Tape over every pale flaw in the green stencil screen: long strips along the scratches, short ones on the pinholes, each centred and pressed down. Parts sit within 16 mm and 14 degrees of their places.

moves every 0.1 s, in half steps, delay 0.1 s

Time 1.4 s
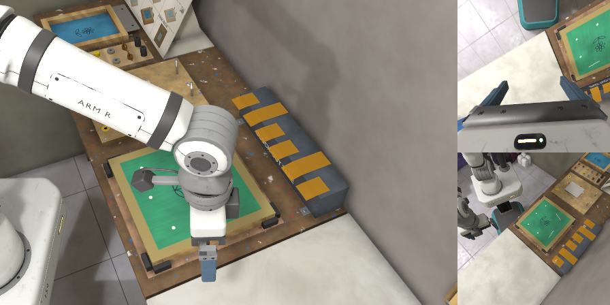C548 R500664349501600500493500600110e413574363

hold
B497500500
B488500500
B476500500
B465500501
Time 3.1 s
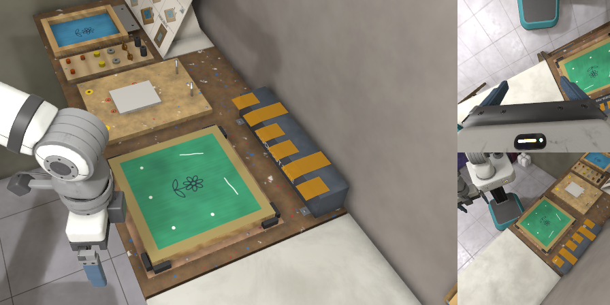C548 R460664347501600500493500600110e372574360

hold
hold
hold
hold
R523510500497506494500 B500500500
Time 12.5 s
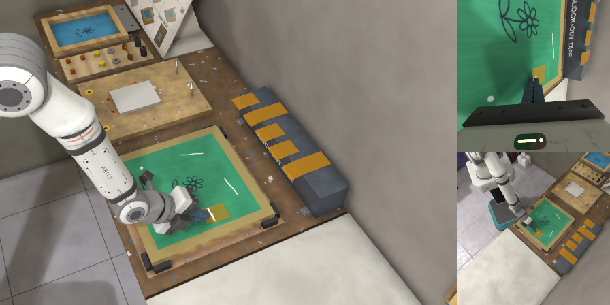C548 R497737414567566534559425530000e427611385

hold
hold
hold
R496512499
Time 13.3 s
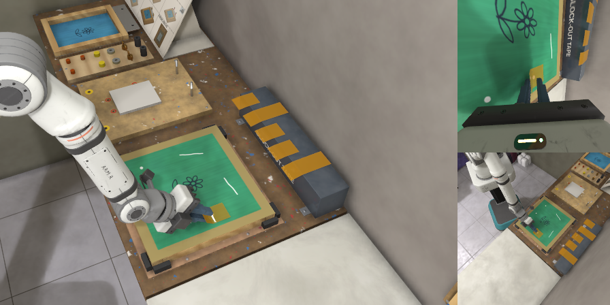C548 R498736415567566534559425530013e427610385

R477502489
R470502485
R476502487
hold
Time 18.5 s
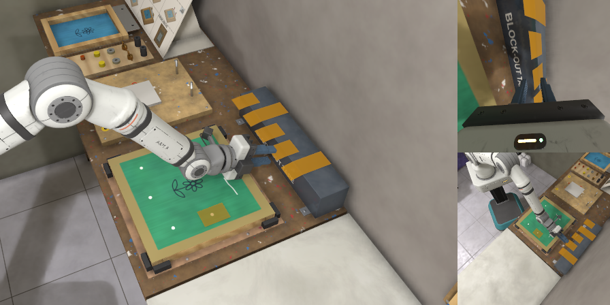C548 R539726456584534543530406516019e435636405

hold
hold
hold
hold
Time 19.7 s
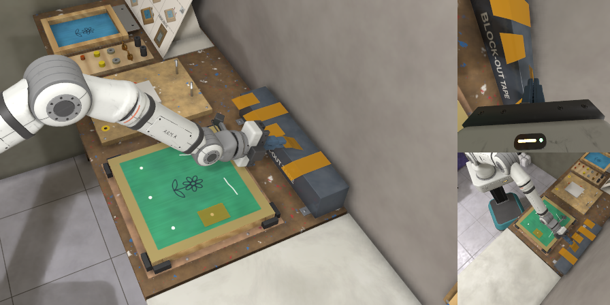C548 R545716459584534543530406516000e434633404

R408484465497500506500
R397498462497500506500
R392512461496500507500
R392518461494500509500
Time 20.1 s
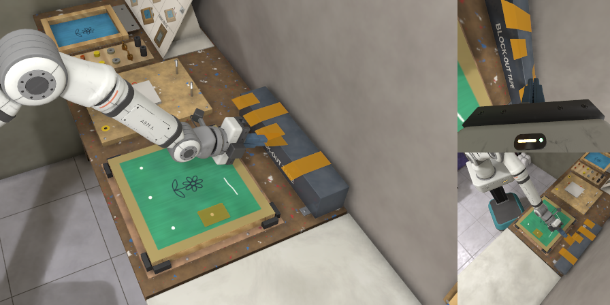C548 R526712452582539542534408518000e425615401

R392520461496500510500
R392522461496500510500
R392524461494500509500
R392526461496500507500
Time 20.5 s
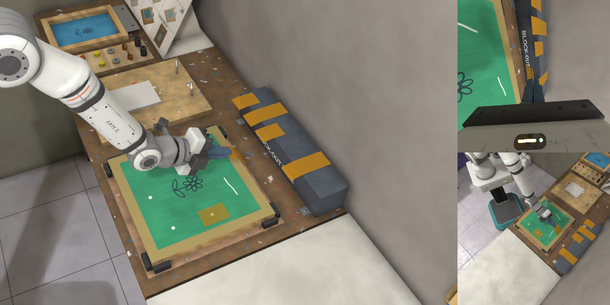C548 R504716444580545540540411521000e418607400

R392524464496500507500
R392524464497500508500
R398524464496500507500
R408522465497500506500
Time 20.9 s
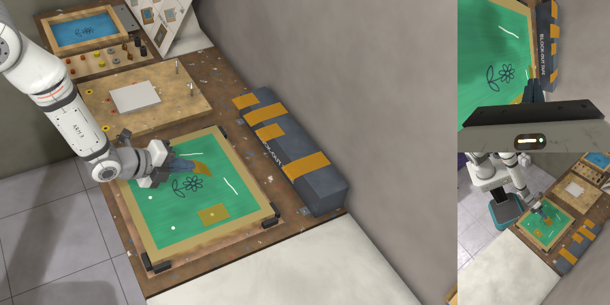C548 R483721437577550539545413523000e413602400

R425518473497500506500
R445514482
R470506490
hold
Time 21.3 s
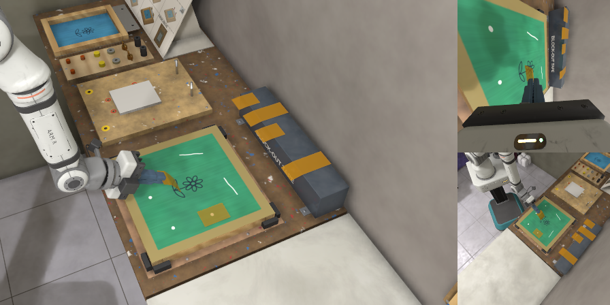C548 R469724432576553538547415524000e411601401

R499500499
R500500500
R497504500499500501500
R486518494496500507500
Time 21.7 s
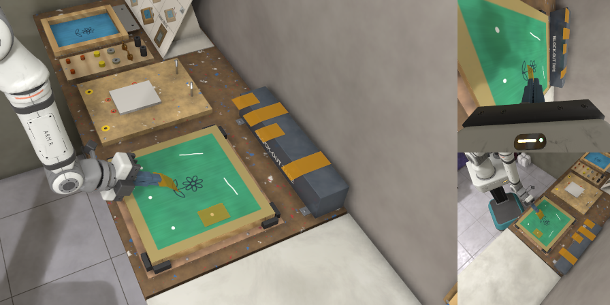C548 R468724431576553538547415524000e411601401

R472536489493500513500
R460546483492500517500
R459546482492500517500
R465536482493500516500
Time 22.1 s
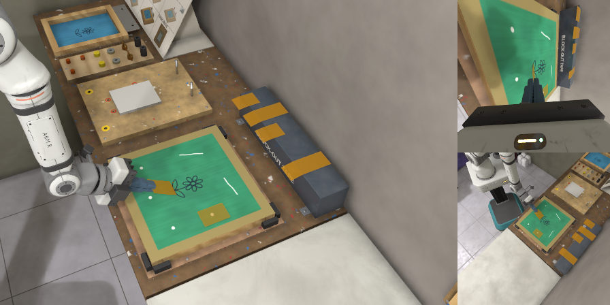C548 R462732429571561536555421528000e412603403

R474526486494500511500
R486520492
R494516497
R501510501
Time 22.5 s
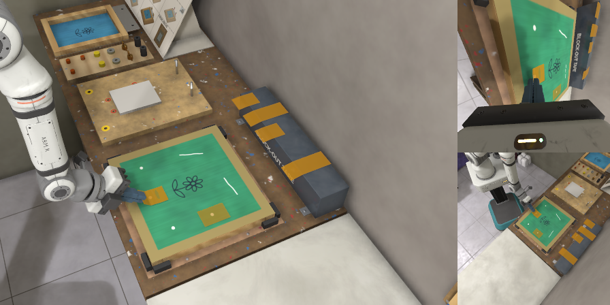C548 R458737426567567534559425530000e414605404

hold
R501508501
R501508501497498503513
hold
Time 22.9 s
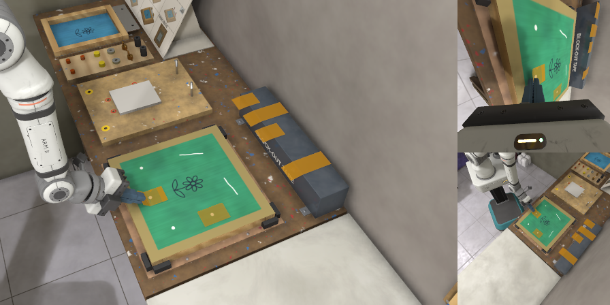C548 R458737426567566534559425530000e414605404

hold
R500508500500500503500
hold
R500504500
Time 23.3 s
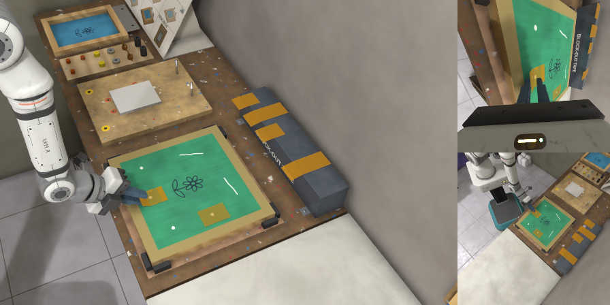C548 R458737427567566534559425530012e414605404

R500500500
R496498499
R490498496
R482498490
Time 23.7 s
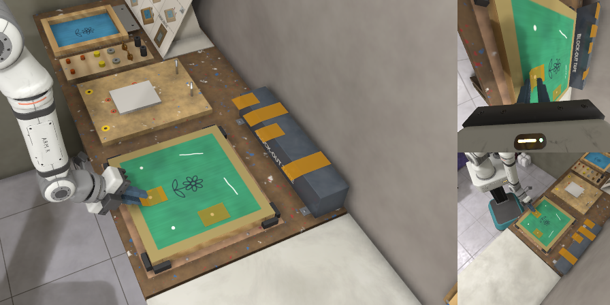C548 R458736427566567534559425530013e413604403

R474498486
R482498490
R492498497
hold
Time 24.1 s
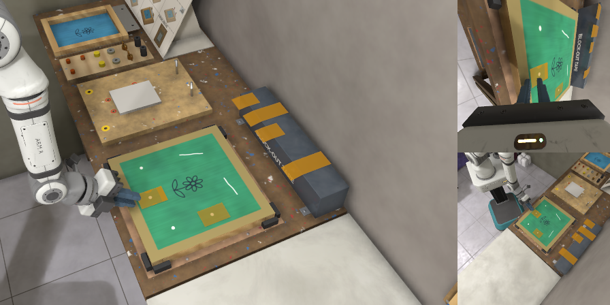C548 R454736424566567534560426531013e413604403

hold
R507490504500500500487
R520484511
R543484522
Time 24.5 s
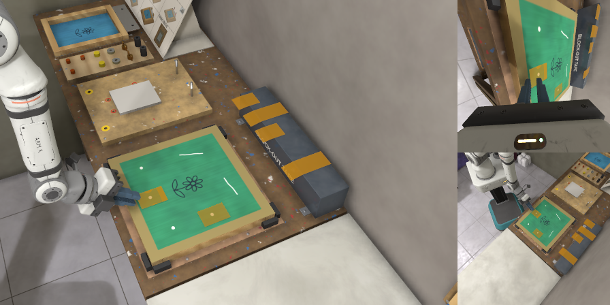C548 R455734426566567534560426531003e411602402

R560494531
R568506537
R562516534
R543526522
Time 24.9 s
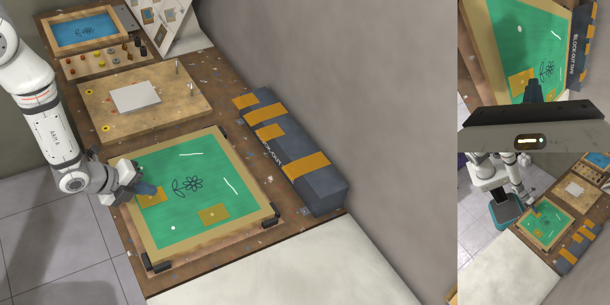C548 R468735432566567534560426531000e414604403

R521530510
R507520501
R499512499
R487512493
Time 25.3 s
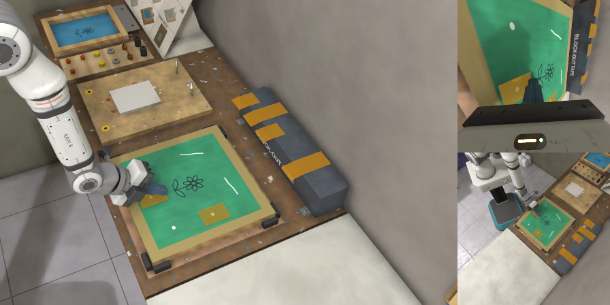C548 R471738434567566534559425530000e416608404

R476510487
R463510480
R452512475
R448512473
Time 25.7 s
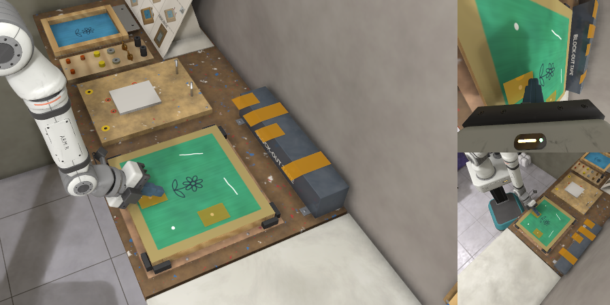C548 R467738432568565535558424530000e416607404

R448510473
R449510472
R450510473
R465510482
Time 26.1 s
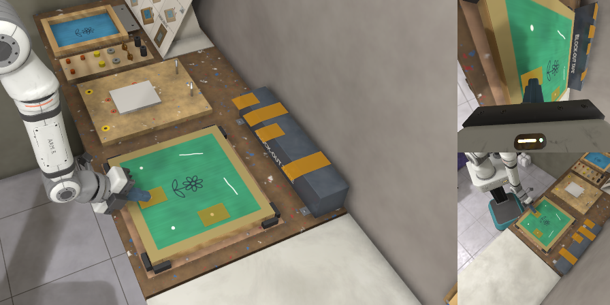C548 R459738427568565535557424530000e415607404

R477510489
hold
hold
R497488506
R513468521497500503532
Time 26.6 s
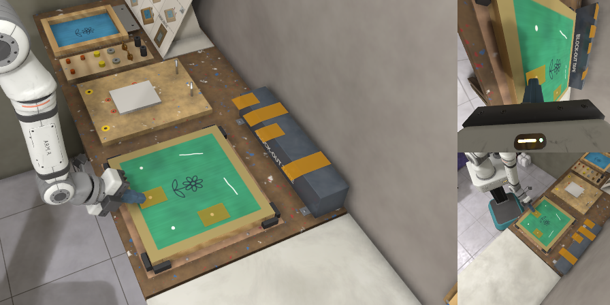C548 R458738427568565535558424530000e414606404

R544458549501500496500
R567468572506500491500
R580478585507500487500
R580482587507500484500
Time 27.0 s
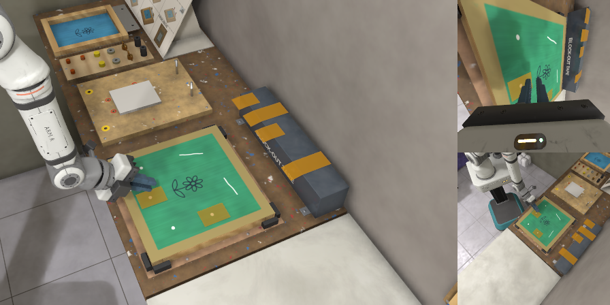C548 R467731438570562536555422528019e411604406

R580484587508500483500
R582486587508500483500
R584488589510500482500
R582488587510500482500
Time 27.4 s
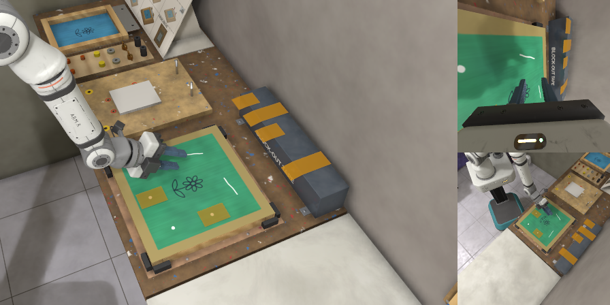C548 R484728456576552539546415524032e413612413

R584490586508500483500
R584492583508500483500
R582494579508500486500
R579498570507498487500
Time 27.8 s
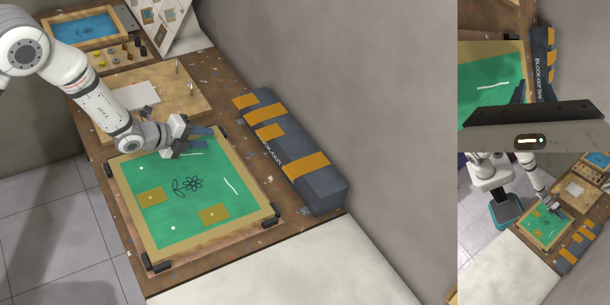C548 R501726473582540541536408518032e418623420

R569502552504498490500
R554506531503500494500
R528502514
R510500504
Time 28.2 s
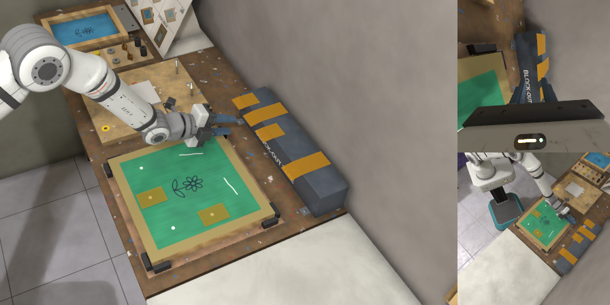C548 R514726483584534543531406516032e422632422

hold
hold
R517500508
R534500517
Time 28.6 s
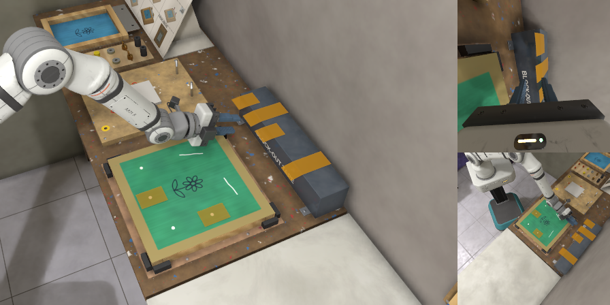C548 R515726483584534543531406516032e422633422

R551500525
R557500531500500500468
R548494525
R534492517
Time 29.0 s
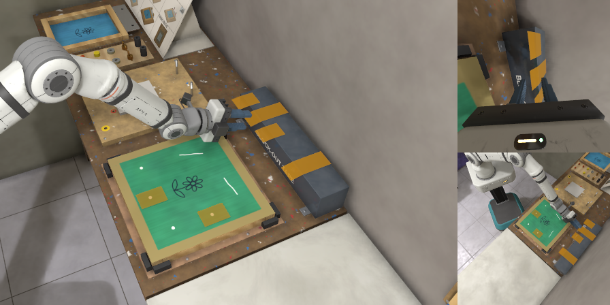C548 R525726489584534543530406516027e425640423

R516492507
hold
hold
R500498500
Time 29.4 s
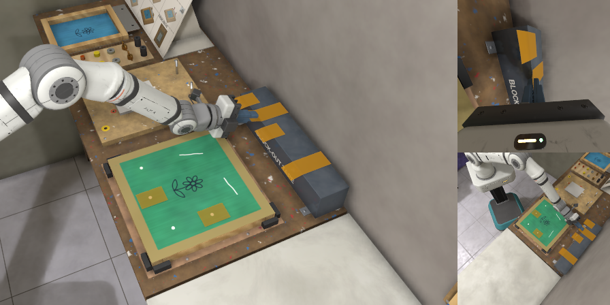C548 R528725490584534543530406516000e426642423

hold
hold
hold
R510482504
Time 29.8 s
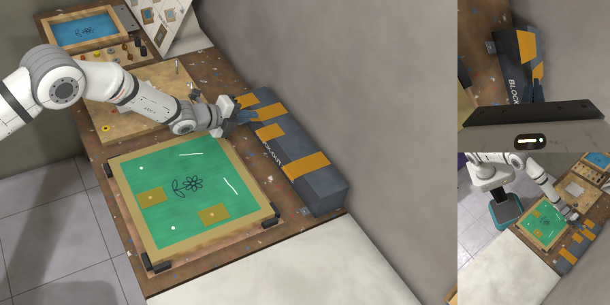C548 R528725490584534543530406516000e426642423

R518464510
R530444515
R531442517
R530432515
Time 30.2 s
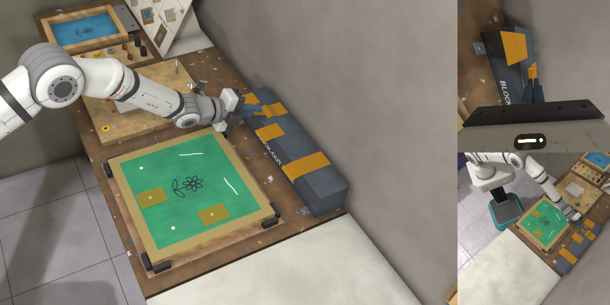C548 R533717492584534543530406516000e425639422

R520432511499502501500
R501428501500506503500
R477432486500508503500
R445458465497512506500
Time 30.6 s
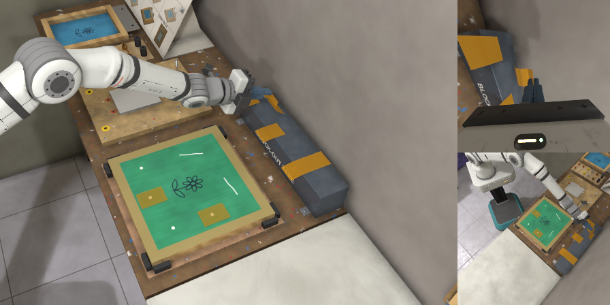C548 R535703494584536540532407515000e423632421

R423482449497516508500
R409500441496520510500
R405512440496520510500
R408528440496520510500
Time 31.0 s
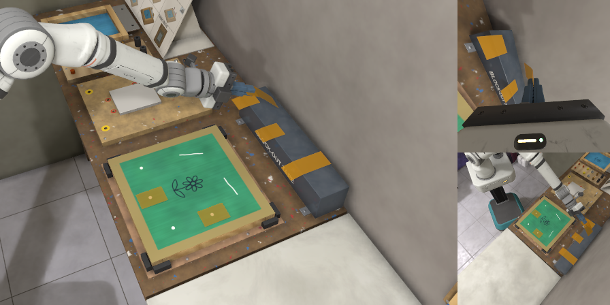C548 R520700484586541530539409513000e413616418

R413540440497520511500
R421546444496518510500
R429546449497514508500
R442540459497512506500
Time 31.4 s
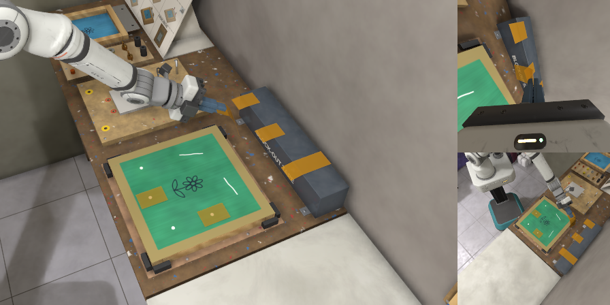C548 R503708472586547518546412510000e407610419

R459530468499508504500
R477518483
R491506494499502501500
hold
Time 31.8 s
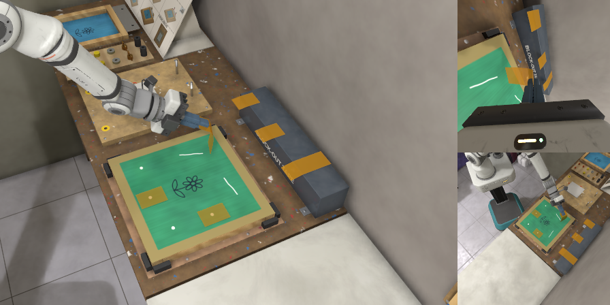C548 R495713467586550514549413508000e406609419

R500500500
R499504499
R483526497500502503500
R466548497499502507500
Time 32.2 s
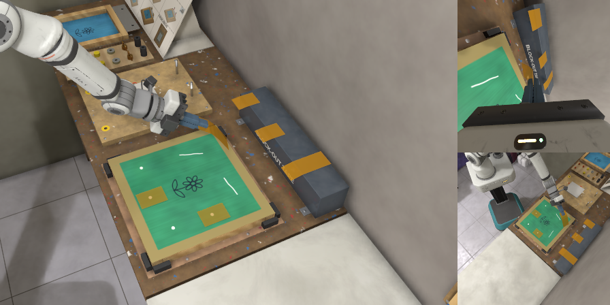C548 R495713467586550514549413508000e406610420

R452558495499502510500
R446554492499502513500
R446554492497500514500
R452556492497500514500
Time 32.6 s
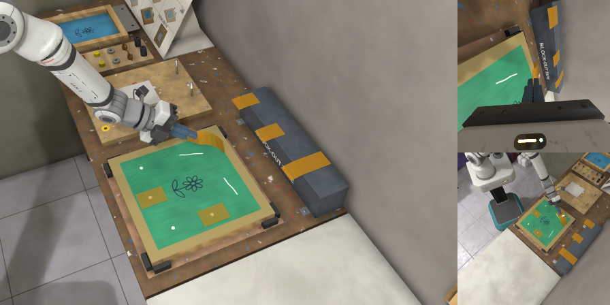C548 R485725466582557512556417508000e405612423

R462554493497500514500
R470548496499500513500
R480536497
R489524497500500503513
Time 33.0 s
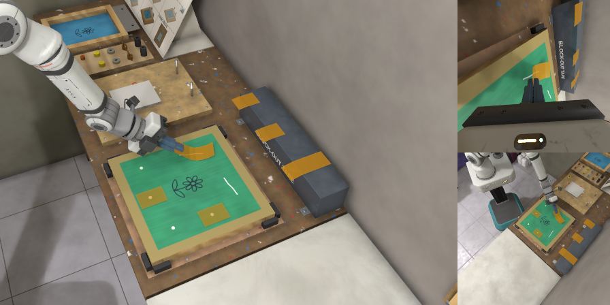C548 R478735465576564511563423510000e405616426

R496510499
R496502499
hold
R489510497
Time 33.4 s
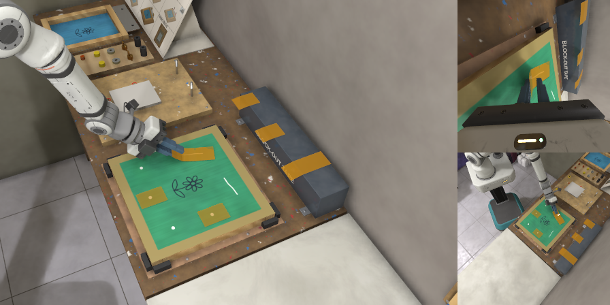C548 R478736465577563511562422509012e405616427

R479504496
R466500494
R455500492
R455498492
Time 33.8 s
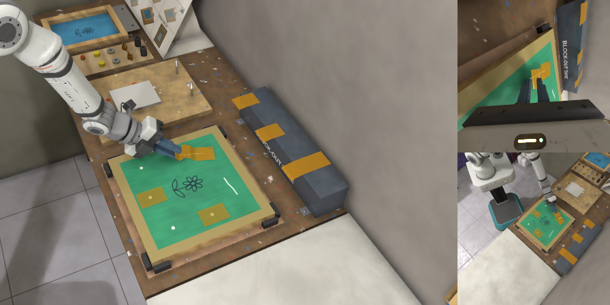C548 R474736464577563511562422509013e403614427

R470498496
hold
hold
hold
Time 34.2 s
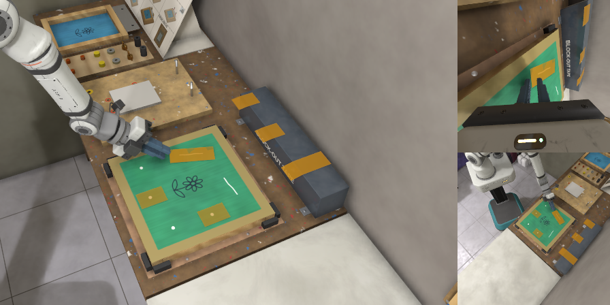C548 R469736463576564511563423510013e401613427

hold
R513492501500500500487
R530484504
R551484508
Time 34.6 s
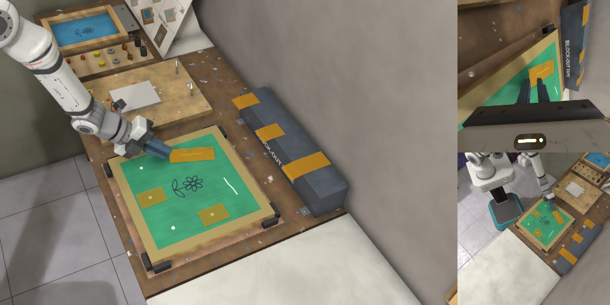C548 R472735464576564511563423510007e402613426

R568492511
R574506511
R569516510
R544526507
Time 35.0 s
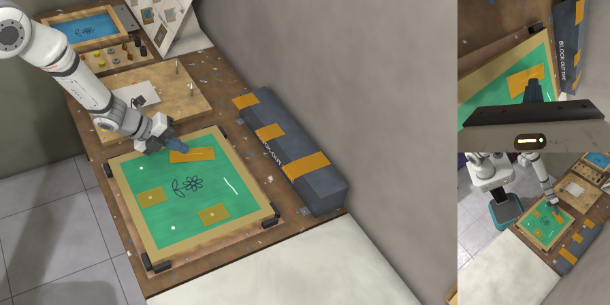C548 R486735466576564511564423509000e408617425

R518530504
R504522501
R500512500
R508498500
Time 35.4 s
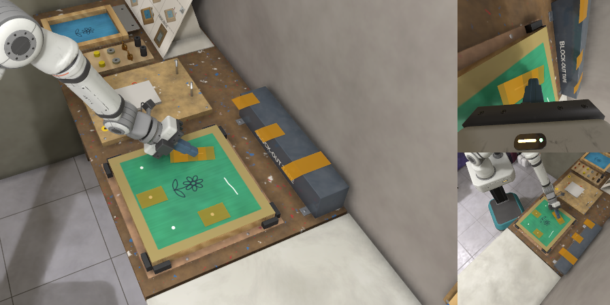C548 R488738466577563511563423509000e411621426

R523484503
R554482508
R574494511
R561516510
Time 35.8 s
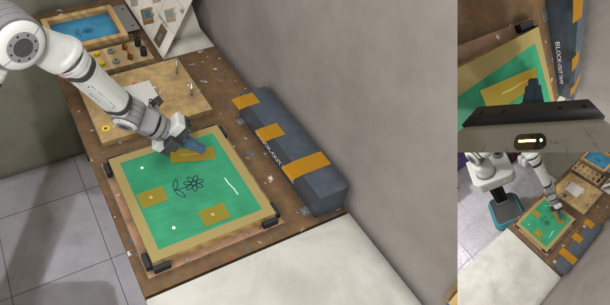C548 R498736468576564511563423510000e414622424

R534528506
R511520503
R504514501
R494514500
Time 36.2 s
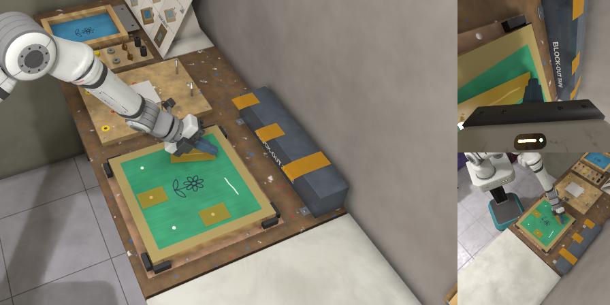C548 R501738468576564511563423509000e416626424

R480512497
R460512494
R445512493
R436514490
